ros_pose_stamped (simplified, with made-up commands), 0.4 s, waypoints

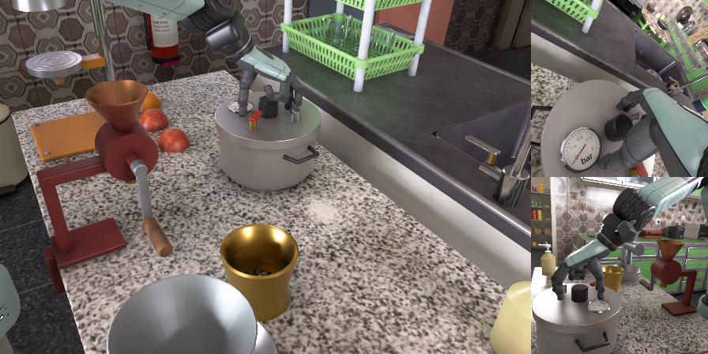R 391 514 938, 1 0 -100, 84 55 1, 82, tips 14 -3 124, 23 92 126, 7 98 125, -10 40 66, -22 39 60. Camera 646 -292 1365, -25 78 -58, 95 32 2
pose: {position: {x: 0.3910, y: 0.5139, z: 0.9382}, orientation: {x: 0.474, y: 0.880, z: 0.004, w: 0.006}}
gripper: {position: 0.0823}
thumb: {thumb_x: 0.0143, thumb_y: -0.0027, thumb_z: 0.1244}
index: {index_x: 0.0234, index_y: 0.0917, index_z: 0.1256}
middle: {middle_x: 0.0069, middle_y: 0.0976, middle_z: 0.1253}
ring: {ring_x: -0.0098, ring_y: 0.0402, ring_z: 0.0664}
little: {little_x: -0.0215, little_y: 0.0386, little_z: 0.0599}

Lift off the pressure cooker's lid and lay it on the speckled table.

pose: {position: {x: 0.3911, y: 0.5144, z: 0.9460}, orientation: {x: 0.472, y: 0.882, z: -0.001, w: 0.000}}
gripper: {position: 0.0517}
thumb: {thumb_x: 0.0148, thumb_y: 0.0156, thumb_z: 0.1247}
index: {index_x: 0.0239, index_y: 0.0813, index_z: 0.1256}
middle: {middle_x: 0.0065, middle_y: 0.0801, middle_z: 0.1254}
ring: {ring_x: -0.0098, ring_y: 0.0403, ring_z: 0.0662}
little: {little_x: -0.0213, little_y: 0.0386, little_z: 0.0599}
